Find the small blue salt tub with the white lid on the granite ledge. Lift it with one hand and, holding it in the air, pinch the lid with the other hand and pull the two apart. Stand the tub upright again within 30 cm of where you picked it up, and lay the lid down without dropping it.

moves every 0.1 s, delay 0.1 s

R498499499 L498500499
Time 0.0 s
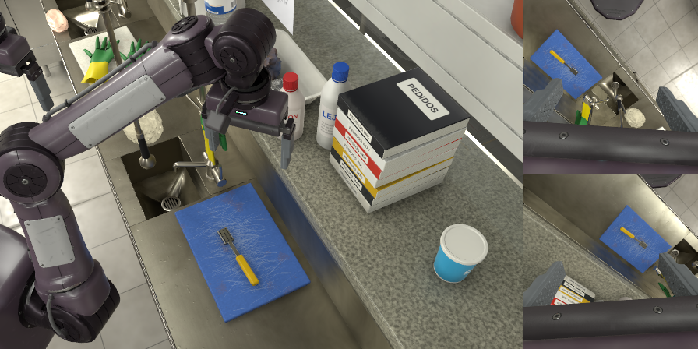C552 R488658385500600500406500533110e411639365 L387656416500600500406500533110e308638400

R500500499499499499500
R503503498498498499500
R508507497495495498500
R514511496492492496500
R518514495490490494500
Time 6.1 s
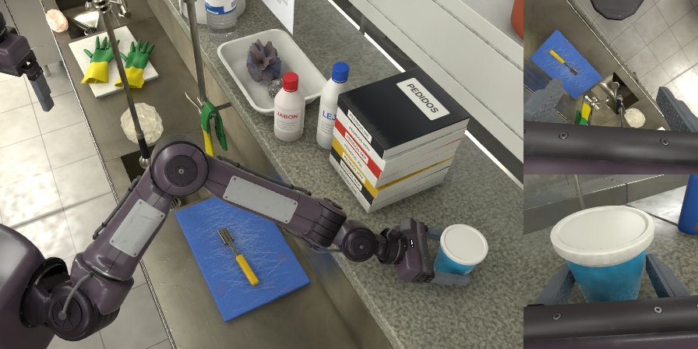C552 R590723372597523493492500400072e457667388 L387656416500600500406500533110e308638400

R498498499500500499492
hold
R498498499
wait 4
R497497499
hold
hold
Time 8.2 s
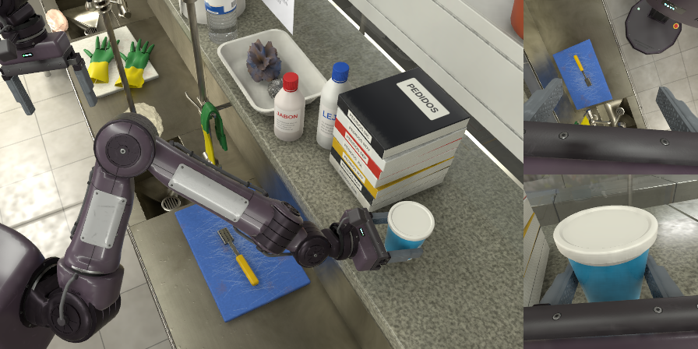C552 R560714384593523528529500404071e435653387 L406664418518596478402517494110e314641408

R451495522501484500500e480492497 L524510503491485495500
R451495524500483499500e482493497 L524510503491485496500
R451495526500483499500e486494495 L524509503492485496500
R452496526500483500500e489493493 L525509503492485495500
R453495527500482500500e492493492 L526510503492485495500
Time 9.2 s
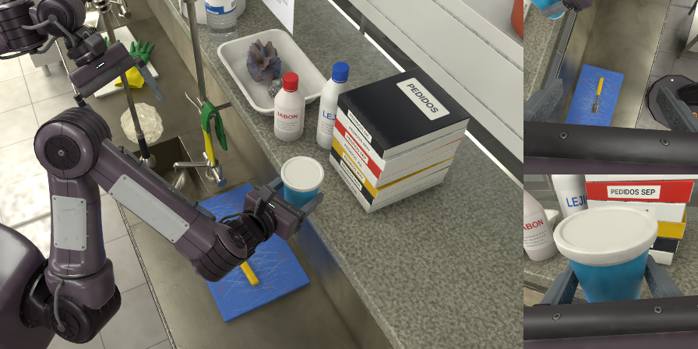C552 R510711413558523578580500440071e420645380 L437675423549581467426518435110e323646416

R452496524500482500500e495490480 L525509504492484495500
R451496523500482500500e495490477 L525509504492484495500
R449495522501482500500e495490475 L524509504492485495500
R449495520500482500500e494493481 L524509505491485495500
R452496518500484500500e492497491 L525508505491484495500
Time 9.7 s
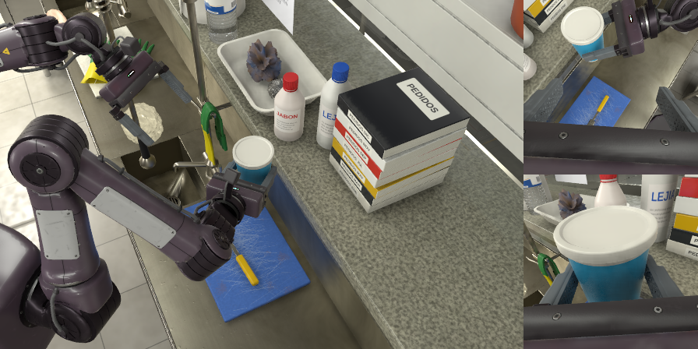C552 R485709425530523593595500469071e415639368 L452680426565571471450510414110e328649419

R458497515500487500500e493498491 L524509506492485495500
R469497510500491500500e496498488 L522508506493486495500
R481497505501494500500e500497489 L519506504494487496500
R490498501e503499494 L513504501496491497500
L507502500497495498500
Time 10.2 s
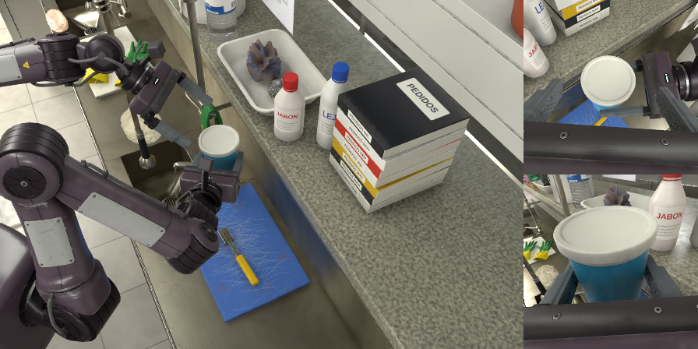C552 R471709431516522596599500483071e412638363 L464685428576562480474501403110e333652421

L502501500
L499500500500499499500
L497499500
hold
hold
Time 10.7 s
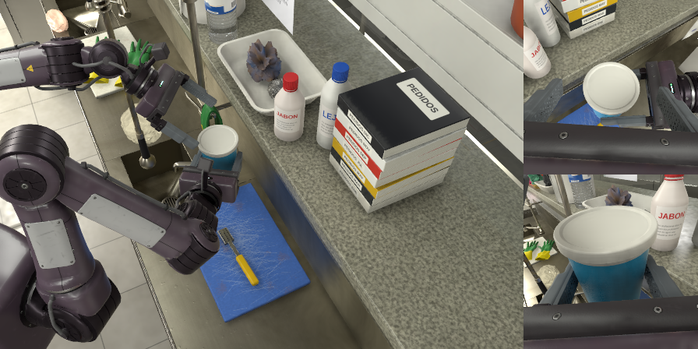C552 R471709431516522596599500484071e412638363 L465685429577561481476500403110e333652421

hold
R499498498 L498499498
R499498498 L497498497
L496498497
hold
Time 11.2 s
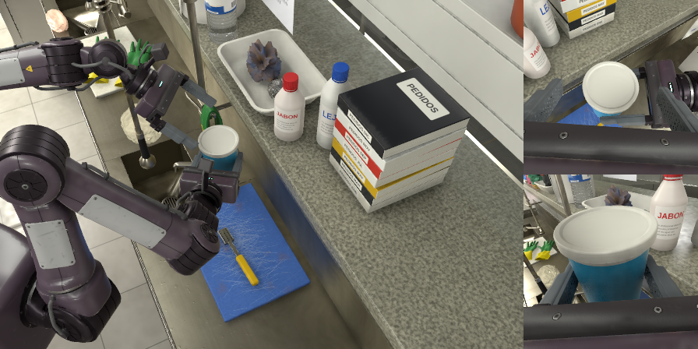C552 R472709431516522596599500484071e412638363 L465685428577561481475500403110e333652421

hold
hold
L502504498500500500492
L507510496
L513516494
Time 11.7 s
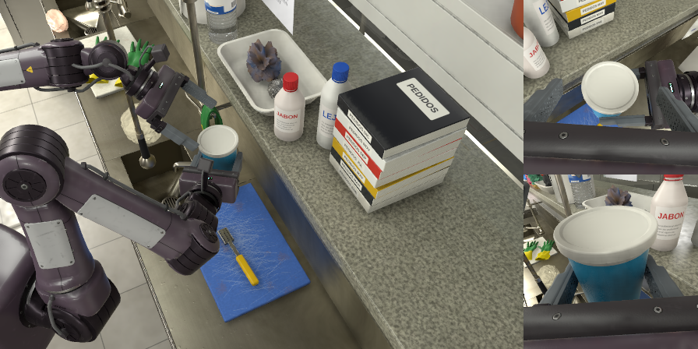C552 R471709431516522596599500483071e412638363 L467688427576562481475500403103e335653421

L516519494
L513517495500500500496
L507510496
L501504498
hold
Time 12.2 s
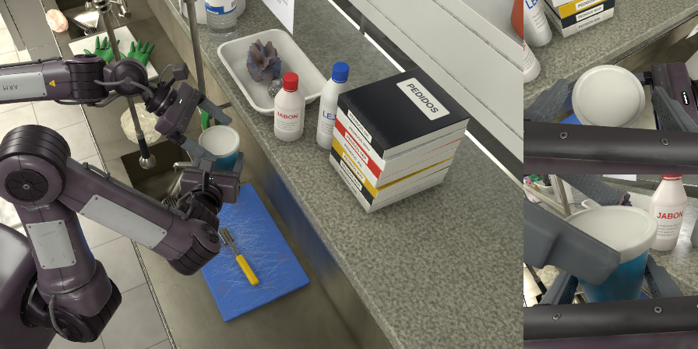C552 R472709431516522596599500484071e412638363 L473695426576562480475500403098e341656421

hold
L498498499500500500492
R499499498
L499500499500500500492
hold
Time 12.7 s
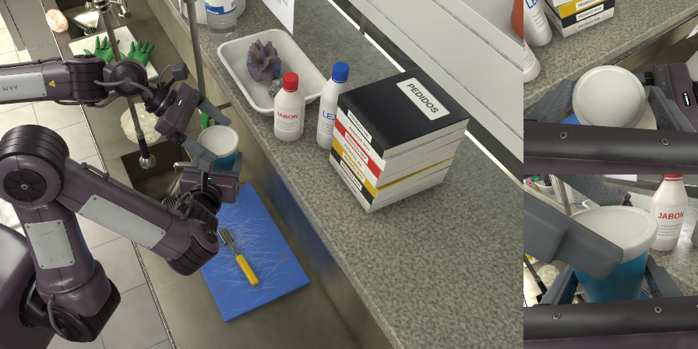C552 R472709430516522596599500484071e412638363 L473695426576562480475500403085e341657421

L497499499500500499492
hold
hold
hold
R499498499
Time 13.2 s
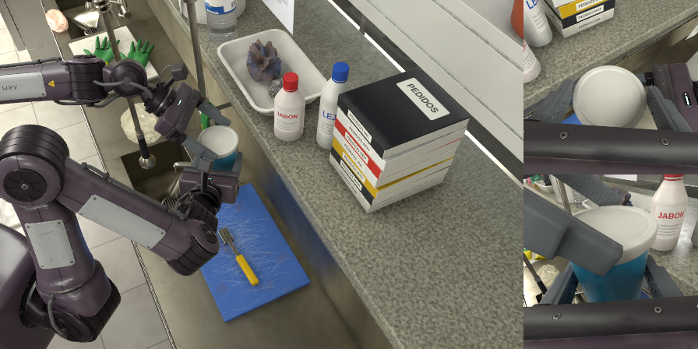C552 R471709430516522596599500484071e412638363 L473695426577561480475500403085e341656421

hold
hold
R498499499 L497497498
L497495498
R498501499 L497492498500500500500
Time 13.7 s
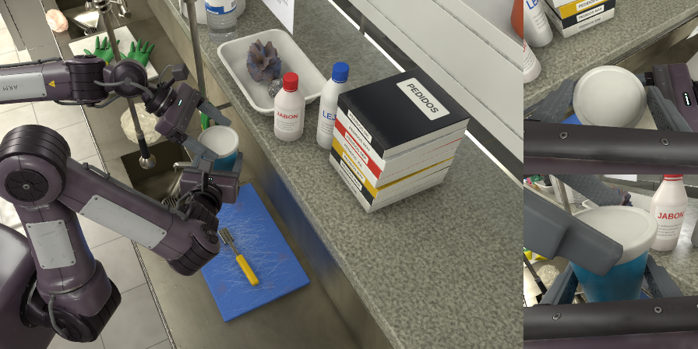C552 R471709431516522596599500484071e412638363 L473695426577561481475500403085e341656421

R498502499 L498489498
R499505499 L498486498
R498502499 L497489500
R498502499 L498489500
R498501499 L498490499
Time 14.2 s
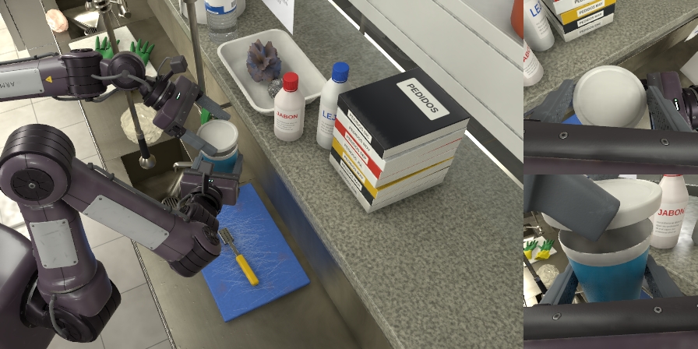C552 R472711431516522596599500484071e414638363 L473689426576561481475500403085e341656420

R498501498 L498491498
R498501498 L498492498
hold
hold
L497499500
hold
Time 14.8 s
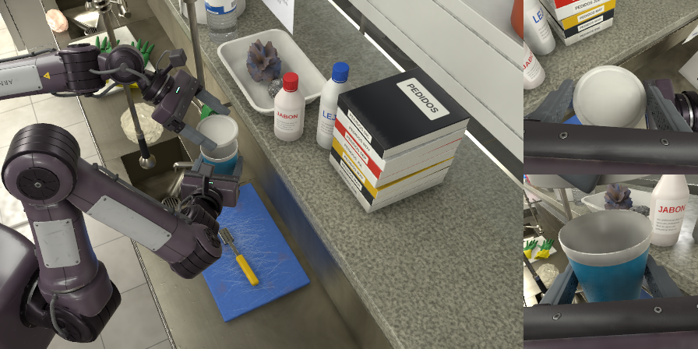C552 R472712431516522596599500484071e416638364 L473687426576561481475500403085e341655419

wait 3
L498499499
hold
hold
R503498495500501500500 L491499500
R510498490500503500500 L482499500
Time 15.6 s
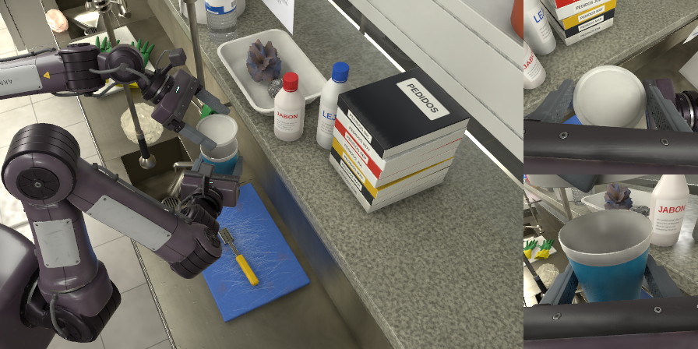C552 R472712430516522596599500483071e416638363 L473687426576561481475500403085e340655420

R520499482500507500500 L469500501
R529500475500512500500 L459505501
R536499471500515500500e511500496 L453514502
R540499470501517500500e511500497 L454524502500499501500
R541500470500518499500e507504511 L462535501500497501500
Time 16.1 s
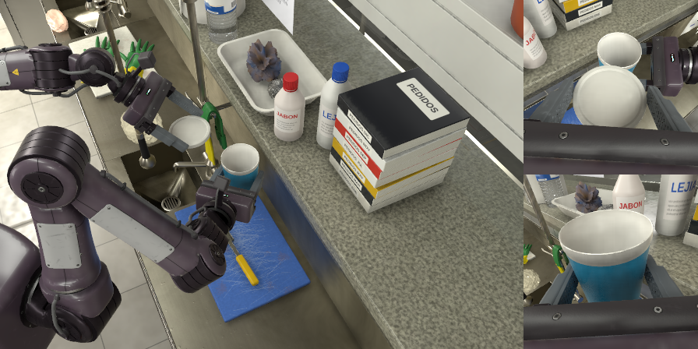C552 R490712417538522590592501461071e421638361 L451693428577561481476500403085e319650424

R539501472500518499500e503507523 L472544499500497501500e481501505
R538501474500518500500 L482550499500496500500e493504507
R537501475500519500500e498508525 L489552499500496500500e501507509
R536499475500519500500e496513534 L491553498500495500500e507509510
R534499475500518500500e495517538 L491552498500495500500e510510510
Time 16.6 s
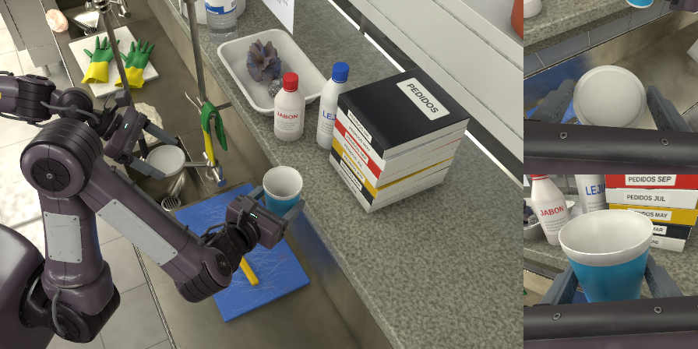C552 R510714404564523574576500435071e421642374 L443717427578561487483500401085e315652428

R532499476500518499500 L490553498500495500500e513512512
R533500476500519499500 L491553497500495500500e516514513
R533500476500519499500 L492552497501495500500e518516513
R534499476500518499500 L492552497501495500500e520519514
R534499476500518500500 L492552498500494500500e521522515
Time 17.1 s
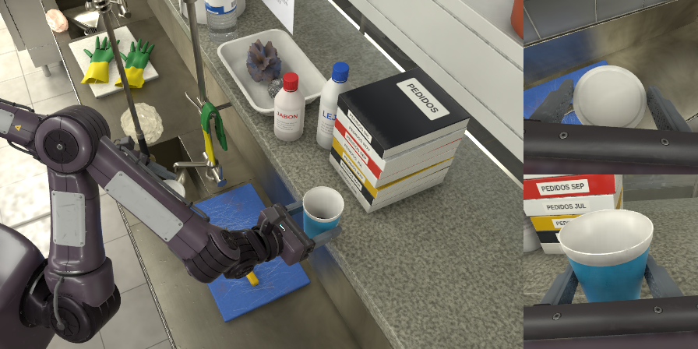C552 R529715391585523548549500413071e419650387 L439747427579562495493500400085e324660434

R535499476501518500500 L492552498500494500500e518531521
R536498475501519499500 L491552498500494500500e513541526
R536498474500519499500 L491552499500495500500e507551529
R538499473500518499500 L491552498500495500500e502560529
R540500471500518499500e529520513 L491552498500495500500e497566526
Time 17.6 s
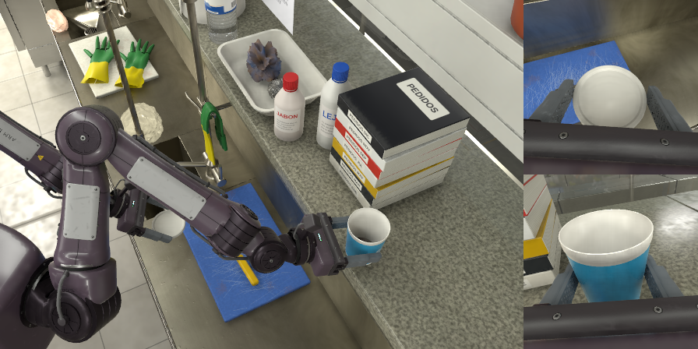C552 R550716377596523517517501401071e426656394 L435776426579562503504500400085e329684448

R541500470500517499500e533521511 L492552497500495500500e494569520
R539501472500514499500e535517504 L492553498500495500500e491570513
R528507479500509500500e531514500 L491553497500495500500e489570506
R516512487e523513500 L491552496500495499500e487568499
R505510495500501499500e515510501 L491552497500496499500e488564493
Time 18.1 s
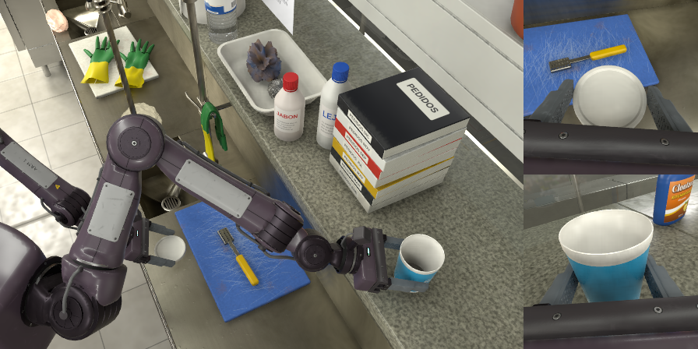C552 R571720363597523493493501400071e442664396 L432809426578562511515500401085e324722454

R499506499e508507502 L491552498500497500500e491557488
R498502500e505505501 L493552498500498500500e491555483
Re503503501 L495552498500498500500e495549480
L497546498e500538480
L498538497e500531481
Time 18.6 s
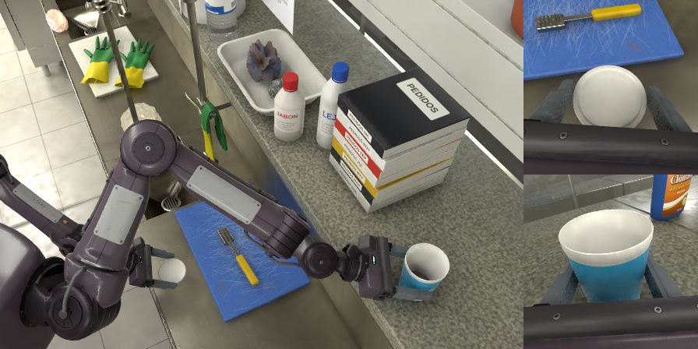C552 R571722363597523493492501400071e444665396 L429835425577562515519500402085e320749445

L498526498e500522486
L498515499e502511492
L499506500
hold
hold
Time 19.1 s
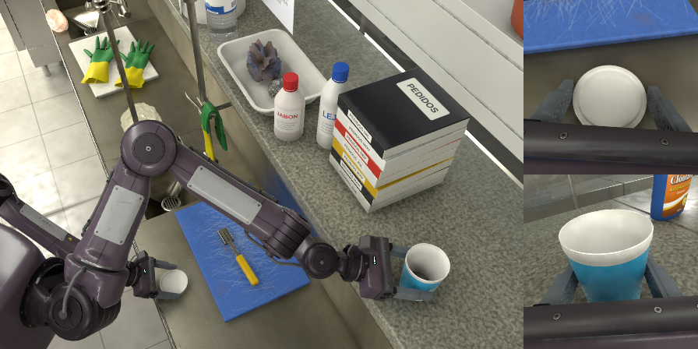C552 R572722363597522493492500400071e444665396 L429846425577562515519500402085e320755441

hold
hold
hold
L499500500
L500500501
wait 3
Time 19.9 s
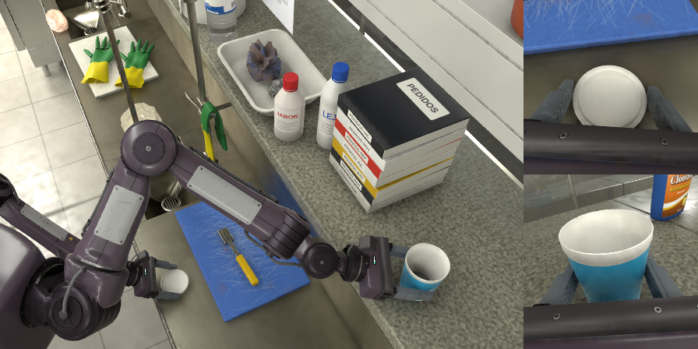C552 R572722363597522493492500400071e444665396 L429846425577562515519500402085e320755441

R497499499500500500522 L498500499
L498502499
L499504499
R498499499 L499505499
L499505500
L499505500
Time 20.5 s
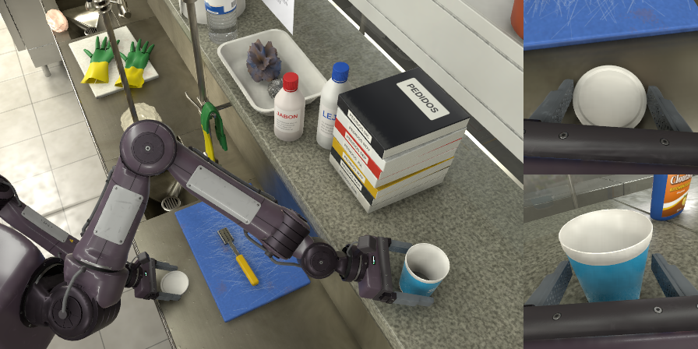C552 R571722363597523493493500400093e444665396 L429848425578561514519500402085e321757440

L499499500500500500500
hold
hold
hold
L498499499
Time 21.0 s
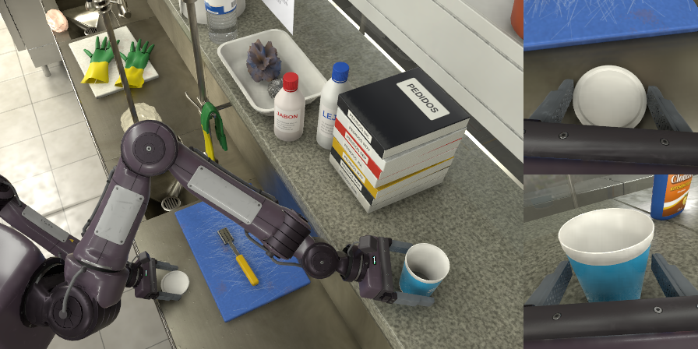C552 R571723363597523493492500400093e444666396 L429848425577562514519500402085e321757440

hold
L498499500500500500525
hold
hold
hold
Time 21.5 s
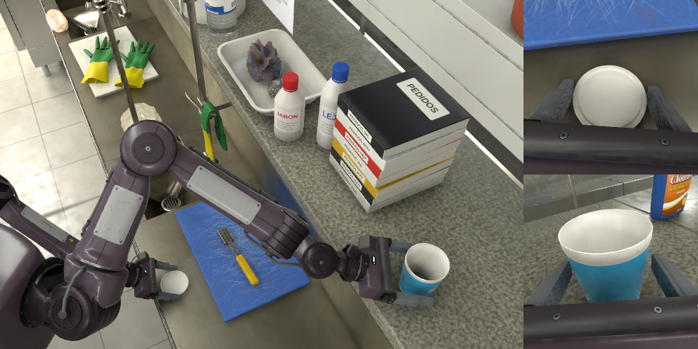C552 R571723363597523493492500400093e444665396 L429848425577562514519500402089e321756440

L499499499
hold
R497498499
R493497499 L498496499
R487495500 L496490499
